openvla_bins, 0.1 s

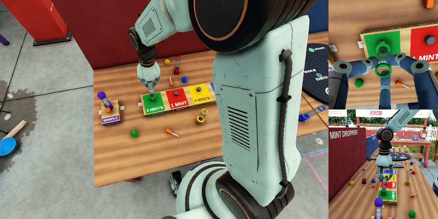R -62 -107 675, 1 47 88, 91 36 -20, 19, tips 0 -17 145, 16 5 146, -13 13 146. Base. Head -14 62. Camera 685, 0 -47 -88

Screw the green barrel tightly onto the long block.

127 128 128 128 128 128 7 128 122 132 137 127 135 123 135 135 128 128 128 128 128
